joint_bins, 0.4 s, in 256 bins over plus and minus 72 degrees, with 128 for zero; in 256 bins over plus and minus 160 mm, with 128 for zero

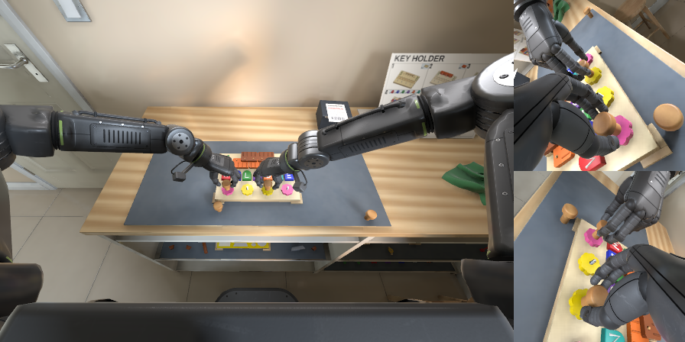R joints 106 29 -135 112 78 -15 18, 440 -33 65, -2 -1 -100, 32 95 -2, 28, tips 13 19 105, 20 59 105, 4 60 105, -9 36 47, -18 35 43. L joints 99 43 -126 107 119 -30 -48, 445 96 67, -1 1 -100, -3 100 1, 29, tips 13 -18 105, 20 -59 105, 5 -60 105, -8 -35 49, -18 -34 44. Torso joints 730. Base. Head 0 54. Camera 127 1 570, 59 0 -81, 0 -100 0

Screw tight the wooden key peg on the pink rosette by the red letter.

108 138 155 117 164 99 58 89 128 128 128 128 128 128 128 128 128 128 127 131 128 128 129 132 130 123 139 69 138 206 91 128 128 128 128 128 128 128 128 128 128 129 129 129 128 129 128 128 128 128 128 128
